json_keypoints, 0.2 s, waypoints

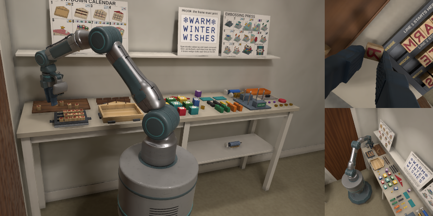R 437 503 78, 10 -4 -99, -78 -63 -5, 23. Base. Camera -867 211 609, 90 -21 -38, -19 -98 9
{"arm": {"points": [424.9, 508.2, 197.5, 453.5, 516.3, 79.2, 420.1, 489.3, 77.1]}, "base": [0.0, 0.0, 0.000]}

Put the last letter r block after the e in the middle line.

{"arm": {"points": [381.1, 493.5, 190.9, 405.3, 487.0, 72.0, 368.8, 473.3, 71.7]}}
